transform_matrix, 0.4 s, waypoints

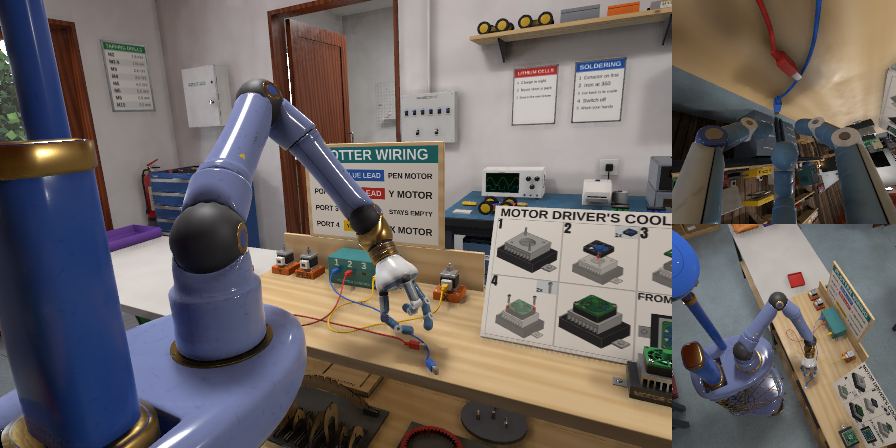R 369 -218 76, -27 -58 -77, 42 -79 45, 28, tips 0 -22 140, 20 12 147, 18 -10 95. Base. Camera -372 -489 485, 83 51 -24, 51 -86 -6
matrix: 0.868 0.418 -0.267 0.369 0.204 -0.792 -0.576 -0.218 -0.452 0.445 -0.773 0.076; gripper: 0.028; thumb: 0.000 -0.022 0.140; index: 0.020 0.012 0.147; middle: 0.018 -0.010 0.095
base: 0.000 0.000 0.000

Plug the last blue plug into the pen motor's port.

matrix: 0.865 0.393 -0.310 0.345 0.170 -0.813 -0.557 -0.250 -0.472 0.429 -0.770 0.028; index: 0.020 0.011 0.146
